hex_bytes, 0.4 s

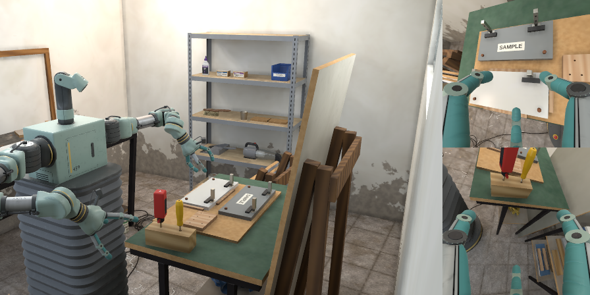R -344 678 1246, 53 67 52, 64 9 -77, 142, tips 0 -82 147, 71 41 147, -71 41 147. L -74 657 1854, 57 82 4, 8 0 -100, 89, tips 0 53 147, 46 -26 147, -45 -26 147. Base. Camera 859, 0 29 96, 100 -1 0

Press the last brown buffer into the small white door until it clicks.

done
